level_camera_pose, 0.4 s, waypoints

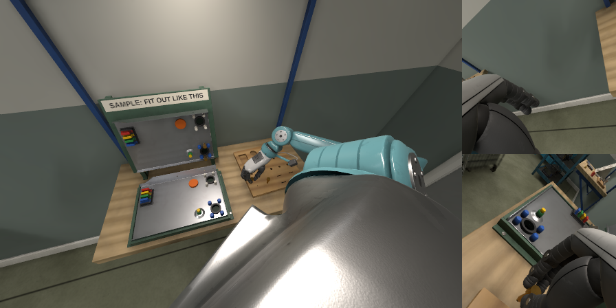R 89 540 374, 0 100 0, -96 0 -29, 7, tips 15 34 124, 23 54 125, 7 58 125. L -447 379 -98, 0 100 0, 76 0 -65, 96, tips 15 12 123, 21 -106 124, 4 -106 125. Base. Head -50 46. Camera 633, 0 72 69, 100 0 0
R522635344500600500404500471007t500500500i500500500m500500500 L388595225500600500576500435096t500500500i500500500m500500500 B500500500 E500500

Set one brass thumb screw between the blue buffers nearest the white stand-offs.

R500635335498600499404498471000t501514495i498493497m499492496
